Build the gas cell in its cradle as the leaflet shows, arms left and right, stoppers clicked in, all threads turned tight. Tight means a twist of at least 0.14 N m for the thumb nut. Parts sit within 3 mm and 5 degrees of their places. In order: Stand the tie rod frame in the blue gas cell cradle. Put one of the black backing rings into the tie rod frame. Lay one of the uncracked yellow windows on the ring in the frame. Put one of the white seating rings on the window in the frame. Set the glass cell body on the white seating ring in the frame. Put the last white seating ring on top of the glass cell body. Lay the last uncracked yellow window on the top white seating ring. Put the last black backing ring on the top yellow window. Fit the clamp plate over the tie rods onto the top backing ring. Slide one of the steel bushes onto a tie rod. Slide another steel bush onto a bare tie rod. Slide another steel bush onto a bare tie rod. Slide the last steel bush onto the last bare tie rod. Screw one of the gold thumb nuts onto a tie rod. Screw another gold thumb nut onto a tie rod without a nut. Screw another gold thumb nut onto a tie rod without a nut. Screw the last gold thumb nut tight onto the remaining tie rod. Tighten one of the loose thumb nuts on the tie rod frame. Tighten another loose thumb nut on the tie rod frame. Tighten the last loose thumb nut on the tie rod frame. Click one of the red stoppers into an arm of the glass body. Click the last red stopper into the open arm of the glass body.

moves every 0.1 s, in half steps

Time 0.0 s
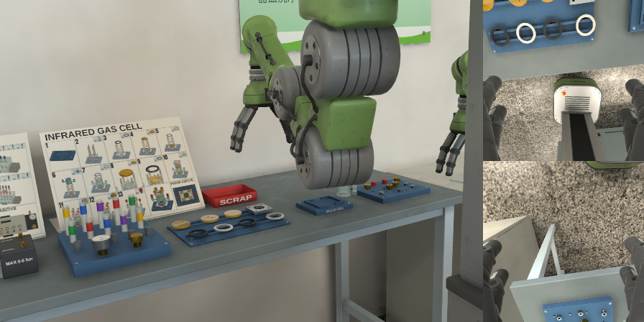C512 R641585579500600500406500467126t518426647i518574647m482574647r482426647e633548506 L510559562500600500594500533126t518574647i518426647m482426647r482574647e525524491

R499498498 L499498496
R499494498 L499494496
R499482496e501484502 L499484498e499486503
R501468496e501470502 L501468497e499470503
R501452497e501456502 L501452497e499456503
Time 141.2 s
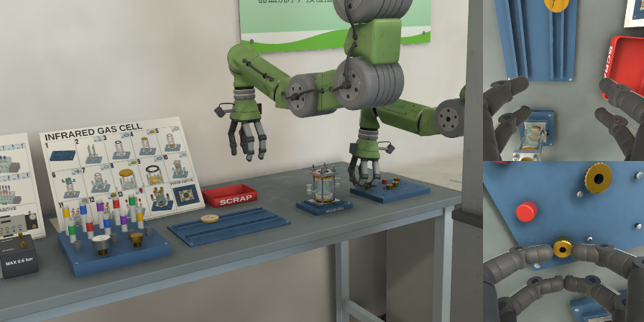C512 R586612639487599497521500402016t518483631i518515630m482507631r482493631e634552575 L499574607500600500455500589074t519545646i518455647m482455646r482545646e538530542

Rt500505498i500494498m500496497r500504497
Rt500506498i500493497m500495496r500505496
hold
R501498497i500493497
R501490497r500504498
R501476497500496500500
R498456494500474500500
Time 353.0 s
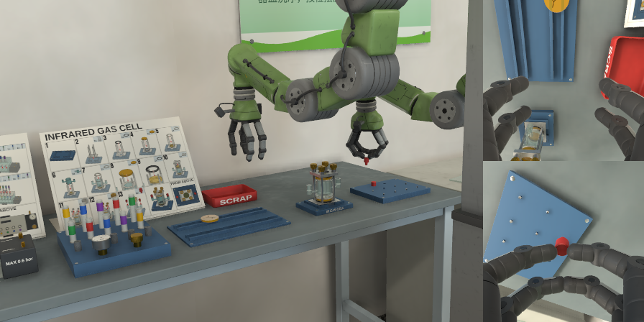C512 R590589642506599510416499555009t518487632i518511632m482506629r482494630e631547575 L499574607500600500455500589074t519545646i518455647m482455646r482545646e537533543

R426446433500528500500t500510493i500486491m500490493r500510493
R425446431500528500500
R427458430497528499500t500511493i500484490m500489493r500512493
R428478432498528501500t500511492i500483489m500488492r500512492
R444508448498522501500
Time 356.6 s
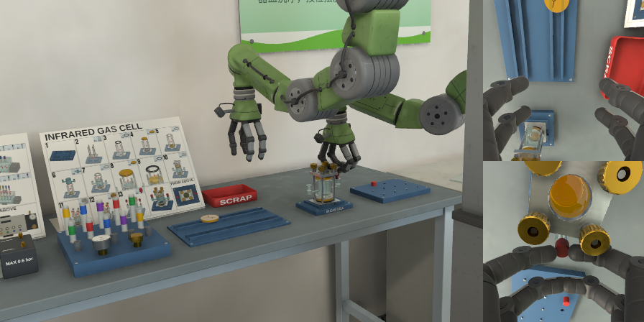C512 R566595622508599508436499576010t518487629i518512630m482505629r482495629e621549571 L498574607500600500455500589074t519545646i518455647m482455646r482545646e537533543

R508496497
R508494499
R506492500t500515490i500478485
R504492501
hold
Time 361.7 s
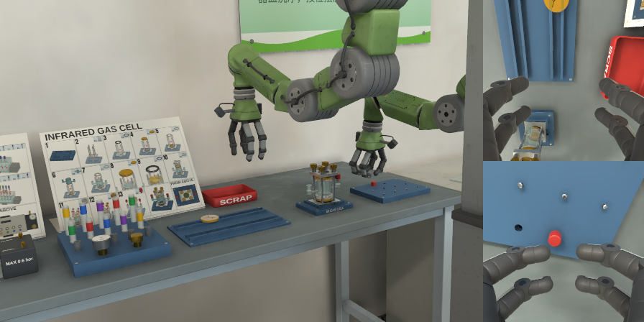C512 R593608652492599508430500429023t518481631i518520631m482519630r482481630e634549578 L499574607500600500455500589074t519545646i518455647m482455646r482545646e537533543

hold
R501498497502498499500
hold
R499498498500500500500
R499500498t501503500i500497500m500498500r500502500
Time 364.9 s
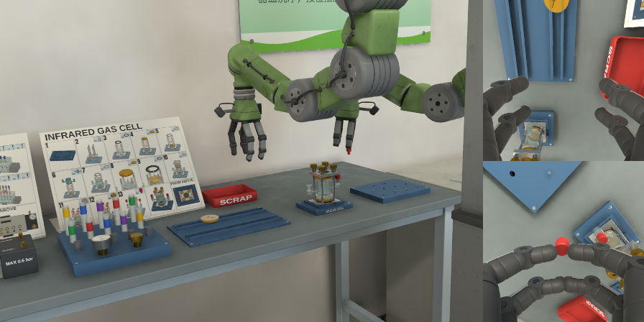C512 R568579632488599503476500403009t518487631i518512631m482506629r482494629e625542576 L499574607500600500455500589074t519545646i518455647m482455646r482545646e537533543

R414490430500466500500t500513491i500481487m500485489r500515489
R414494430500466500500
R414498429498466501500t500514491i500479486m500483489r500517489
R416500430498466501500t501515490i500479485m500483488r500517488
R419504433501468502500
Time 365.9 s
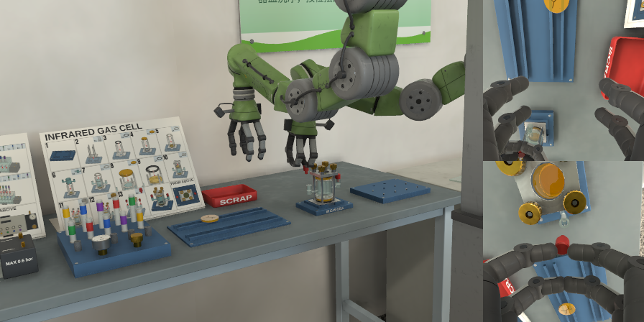C512 R534588605489599497524500403009t520487631i518512631m482506629r482494629e609540571 L498574607500600500455500589074t519545646i518455647m482455646r482545646e538533543

R505528502501500502500
hold
hold
hold
R504498499
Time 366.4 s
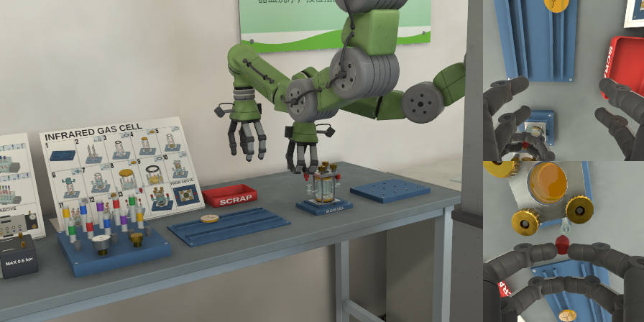C512 R535592606488599497524500403009t520487631i518512631m482506629r482494629e609541571 L498574607500600500455500589074t519545646i518455647m482455646r482545646e537533543

hold
R504500499
R506502498
R507504495
R509506495
R507506495
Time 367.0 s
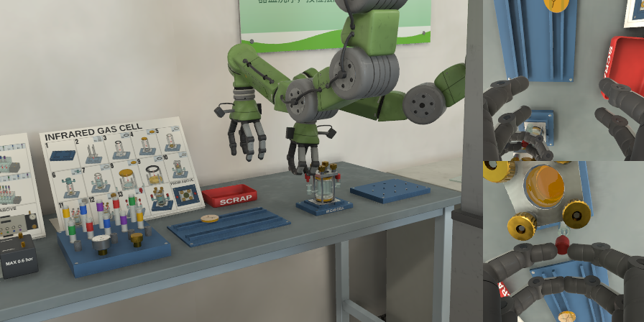C512 R536593605488599497524500403009t520487631i518512631m482506629r482494629e610542570 L498574607500600500455500589074t519545646i518455647m482455646r482545646e537533543

R508508497
R506508498
R504508499
R502506499
R502506499
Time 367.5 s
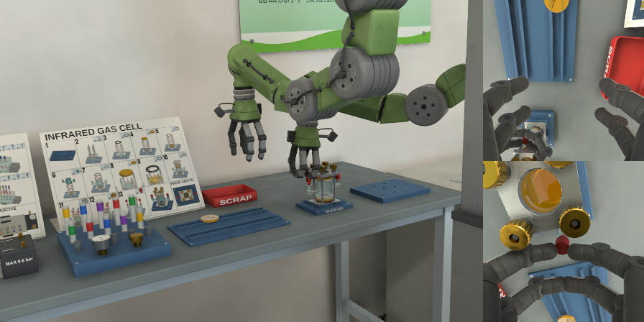C512 R536595605488599497524500403009t520487631i518512631m482506629r482494629e611543570 L498574607500600500455500589074t519545646i518455647m482455646r482545646e537533543

R502508499
R502508499
R503508501
R503504501t499515490i501478485
R503502501i501478485
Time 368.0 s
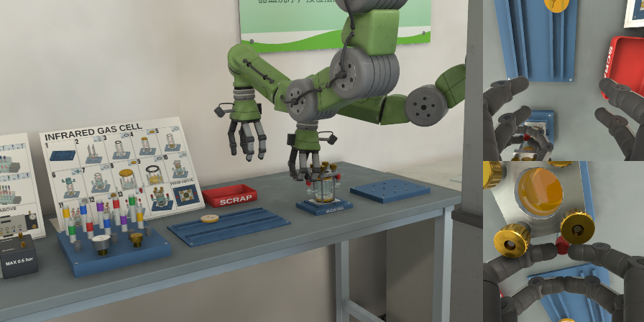C512 R536597605488599497524500403009t519487631i518512631m482506629r482494629e611543570 L498574607500600500455500589074t519545646i518455647m482455646r482545646e537533543

Ri501478485
Ri501478485
Ri501478485
Ri501478485
R502504499i501478485
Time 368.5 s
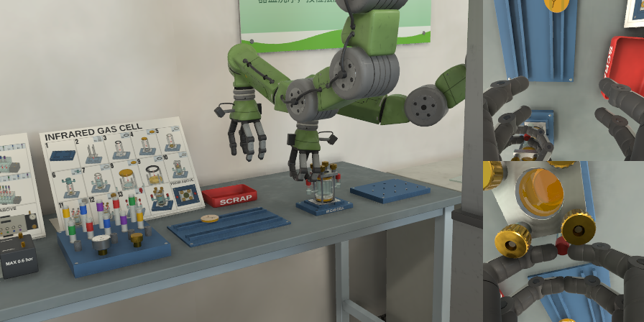C512 R536597605488599497524500403009t519487631i518512631m482506629r482494629e611543570 L498574607500600500455500589074t519545646i518455647m482455646r482545646e537533543

R504508499i501478485
R504510499i501478485
R504514501i501478485
R506518500i501478485
R506520500t500514491i501478486
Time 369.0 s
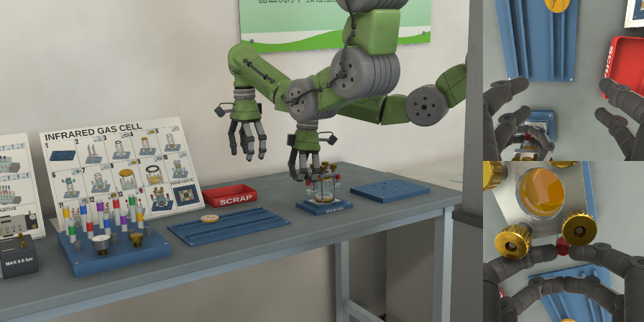C512 R536597605488599498524501403009t519488631i518513630m482506629r482494629e611543570 L499574607500600501455499589074t519545646i518455647m482455646r482545646e537533543

Ri501478486
hold
hold
hold
R508520499
hold
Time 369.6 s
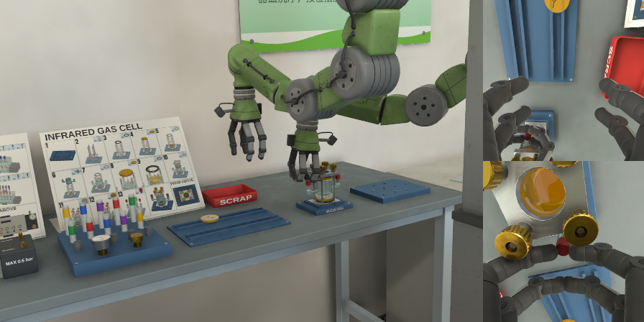C512 R536597605488599498524501403009t519488630i518513630m482506629r482494629e611543570 L499574607500600500455499589074t519545646i518455647m482455646r482545646e537533543

R506522500
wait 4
R506518500
R507518502
hold
hold
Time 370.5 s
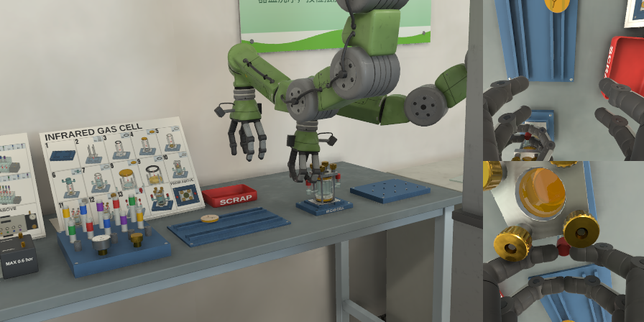C512 R536598606488599498524501403009t519488630i518514630m482506629r482494629e611543570 L499574606500600501455499589074t519545646i518455647m482455646r482545646e537533543

R505518502
hold
hold
R506512498t500507497i500487495m500491495r500509495
R505510496t500499500i500499500m500499500r500501500
Ri500501500m500501500r500499500
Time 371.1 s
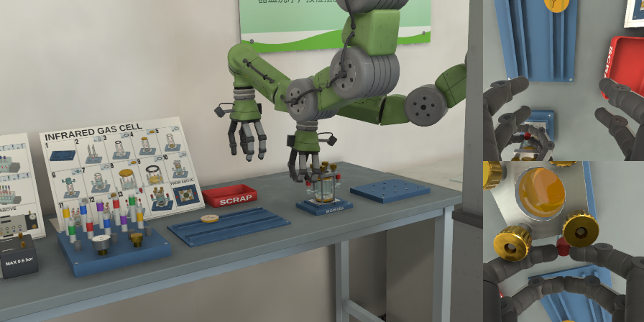C512 R536598605488599498524500403010t519488629i518513629m482506630r482494630e611543570 L498574607500600500455500589074t519545646i518455647m482455646r482545646e537533543

R505508496t500498500i500502500m500502500r500498500
R505502496t500497501i500502501m500502500r500498500
R503492497t500496501i500503502m500503500r500497500
R503462497t500491501i500509501m500512500r500488500
R506432498t500486501i500514501m500517501r500482501
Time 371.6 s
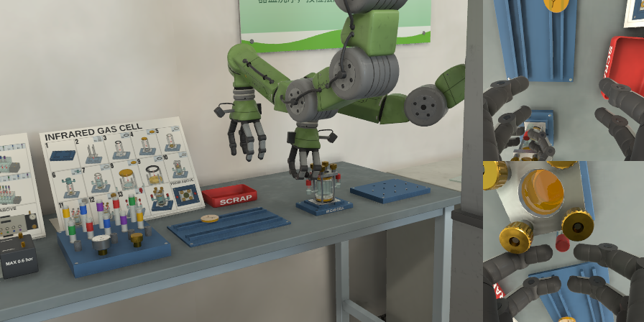C512 R536594605488599497524500403023t519481630i518520630m482514630r482487630e611543570 L498574607500600500455500589074t519545646i518455647m482455646r482545646e537533543

R515418499t500485501i500516502m500519501r500480501
R532424501499500498500t500492500i500510500r500486500
R565448503501500496500t500497500i500503500
R596472507500500494500i500500499
R615486507500500494500r500499500
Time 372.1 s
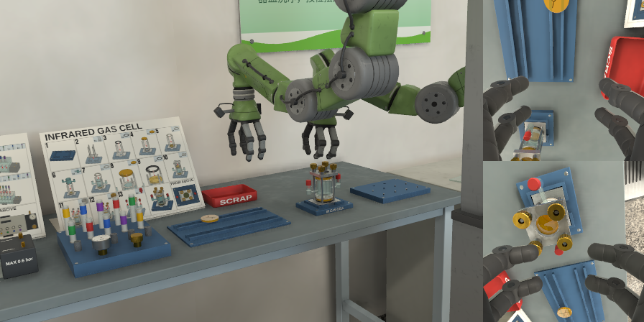C512 R551580606490599498524500403045t519469630i518531631m482530631r482470630e618541568 L498574607500600500455500589074t519545646i518455647m482455646r482545646e537533543

R617486508502500493500
R617488508501500491500
R615488507501500491500
R615490507499500492500
R615488507501500491500
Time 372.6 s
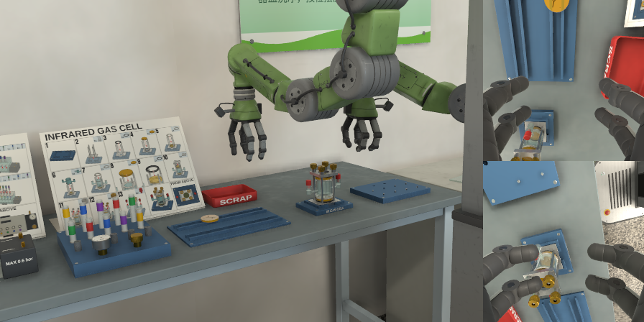C512 R580577609494600499524500403045t519470631i518531631m482530631r482470630e636541561 L499574607500600500455500589074t519545646i518455647m482455646r482545646e537533543

R615488508501500491500
R613488507501500491500
R601490505
R582492503500500494500
R547496501
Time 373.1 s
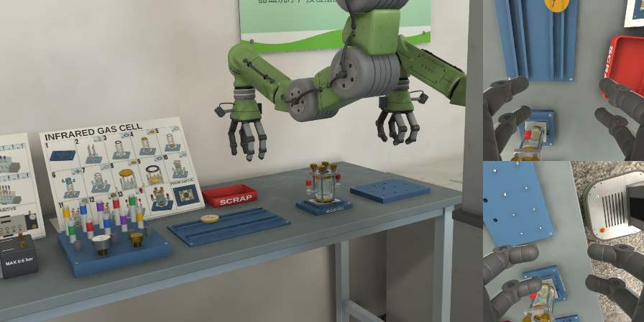C512 R605574610499600500524500403045t519470631i518531631m482530631r482470630e647537552 L499574607500600500455500589074t519545646i518455647m482455646r482545646e537533543

R517498500
hold
hold
R490502501500526500500t500504500i500497500m500497500r500503500e494500506
R477506506501554502500t500506500i500492500m500491500r500508500e490498514
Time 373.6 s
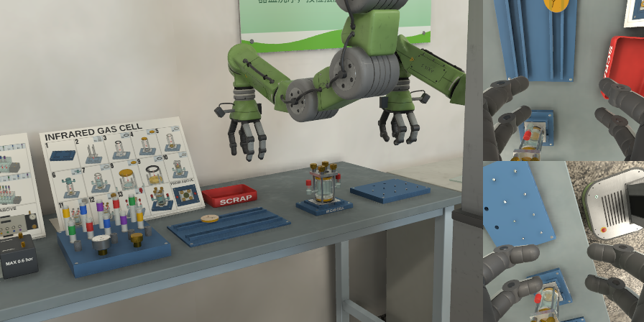C512 R604574611499600500512500401042t519472631i518529631m482529631r482471630e647537551 L499574607500600500455500589074t519545646i518455647m482455646r482545646e537533543

R463508511501578504500i500489500m500495500r500510500e485498518
R456510513501590504500t500503500i500495500m500494500r500505500e480506522
R452510515502598506500t500502500i500495500m500495500r500505500
R450510513502600506500t500502500e475522526
R451508513504602505500t500503500
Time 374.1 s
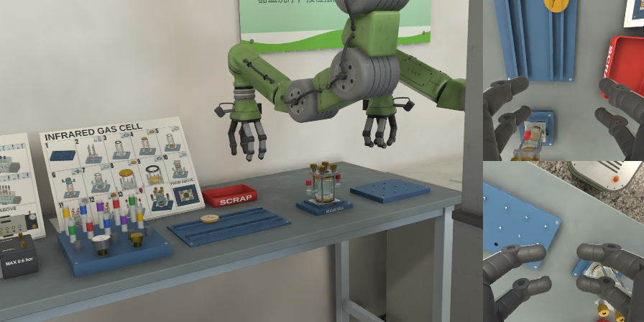C512 R592577615497600503435500424027t519477631i518520631m482520631r482480630e642539557 L499574607500600500455499589074t519545646i518455647m482455646r482545646e537533543

R453510512503602503500t500504500
R454508514505600502500t500502499i500495498m500495498r500505498
R451510513505600502500t500501500i500500499m500500499r500500501
R450510513505600502500t500501500i500501500m500501500r500499500
R450510513505600502500r500498501e459504527
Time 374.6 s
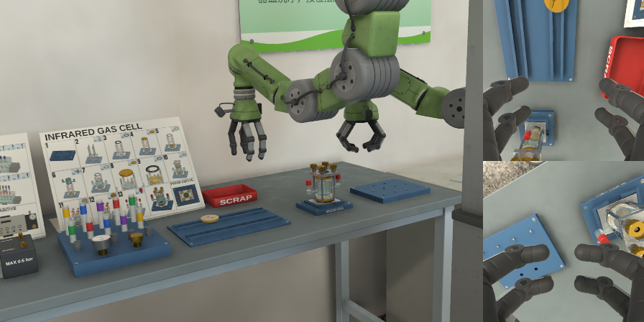C512 R579580619501600508400501503023t519480630i518519630m482519630r482481630e633545564 L499574607500600500455499589074t519545646i518455647m482455646r482545646e537533543

R452508515506600500500
R454510514506598500500
R458514513506592500500
R465520510504580501500
R480532505503552501500
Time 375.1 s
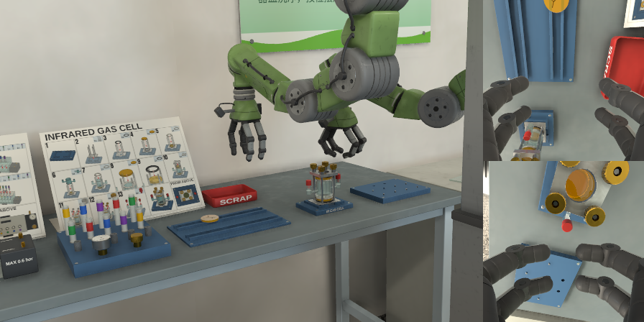C512 R568585623510599508432501574023t519480630i518520630m482520631r482481631e621545571 L498574607500600500455500589074t519545646i518455647m482455646r482545646e537533543

R494542500501522502500
R501542497
R504536499501500502500
R504520499
hold
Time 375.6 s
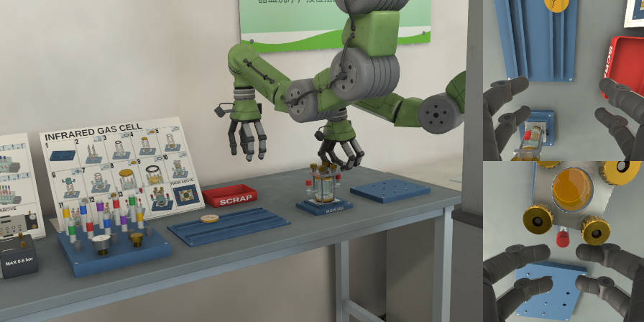C512 R568593623510599508436500577023t519480630i518520630m482520631r482481631e621548571 L499574607500600500455500589074t519545646i518455647m482455646r482545646e537533543

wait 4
R503498497
hold
hold
hold
R502510499t500506500i500495500m500495500r500505500
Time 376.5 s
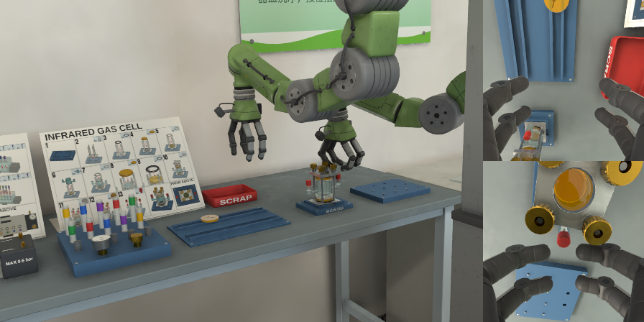C512 R568593622509599508436500577023t519480630i518520630m482520631r482481631e621549571 L499574607500600500455500589074t519545646i518455647m482455646r482545646e537533543

R502518499
R502518499m500495500r500505500
R502510499t500503500i500495500m500495500r500505500
R502504499i500495500m500495500r500505500
Rt500502500i500495500m500495500r500505500
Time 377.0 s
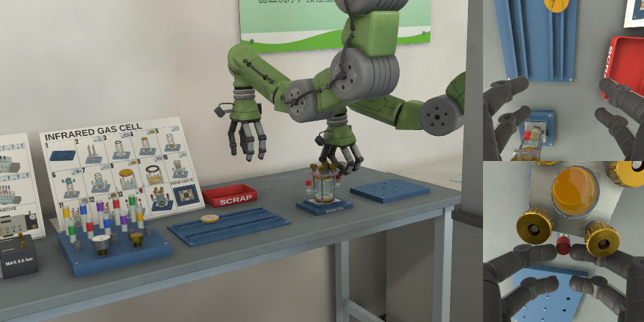C512 R568597622509599508436500577010t519487631i518513631m482513631r482488631e621549571 L498574607500600500455500589074t519545646i518455647m482455646r482545646e537533543

Rt500501500i500500501m500495500r500505500
Rt500499500i500501500m500495500r500505500
Rm500495500r500505500
Rt500502499i500496498m500498499r500502499
Rt500506497i500491495m500494495r500506495
Rt500503500i500499500m500497500r500503500
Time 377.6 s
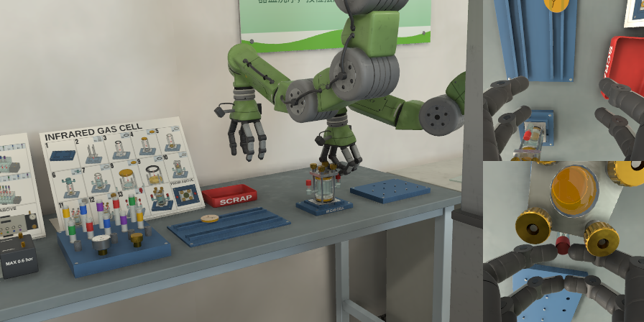C512 R568597623509599508436500577009t519488631i518513631m482507631r482494631e621550571 L499574607500600500455500589074t519545646i518455647m482455646r482545646e537533543

Rt500503499i500496498m500496499r500504499
Rt500506497i500492495m500492496r500508496
R502500499t500509495i500486492m500487491r500513491
R502502499t500513491i500480487m500482486r500518486
R502504499i500479486m500481486r500519486
R502506499t500514491i500478486m500480486r500520486
R501508497
R501508497499500498500
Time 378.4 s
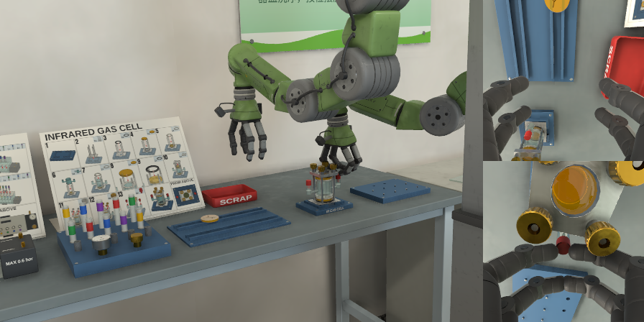C512 R568597623509599508436500577009t519488631i518513631m482506631r482495631e622550571 L499574607500600500455499589074t519545646i518455647m482455646r482545646e537533543

R501510497
hold
R501512496
hold
R502512495
R502514495
R502514493
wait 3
R502514493
hold
R503516490
hold
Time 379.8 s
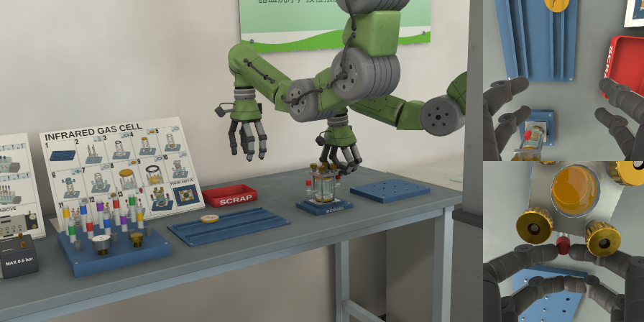C512 R568597623508599508436499577009t519488630i518513631m482506631r482495631e622550571 L499574607500600500455499589074t519545646i518455647m482455646r482545646e537533543

hold
R503516490
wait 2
R502510495t500507496i500488494m500489493r500511493
R501502497t500499500i500499500m500499500r500501500
R502502499i500501500m500501500r500499500
Rt500498500i500502500m500502500r500498500
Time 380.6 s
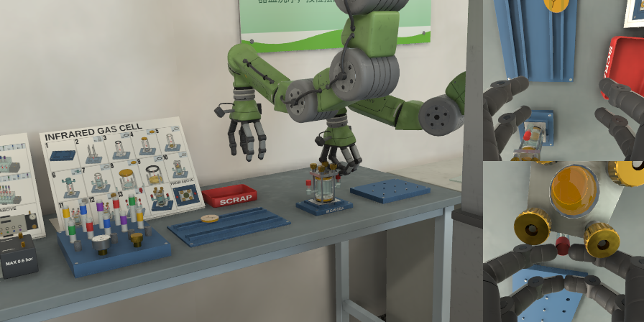C512 R568597623509599507436501577010t519487630i518513630m482507631r482493631e621550571 L498574607500600500455500589074t519545646i518455647m482455646r482545646e537533543

R501498497502500499500t500498500i500503500m500502499r500498499
R503490497t500497500i500504500m500502499r500498499
R502470499t500492500i500508500m500512500r500488500
R502448499t500487500i500513500m500517500r500483500
R504432499t500484502i500516501m500520500r500480500
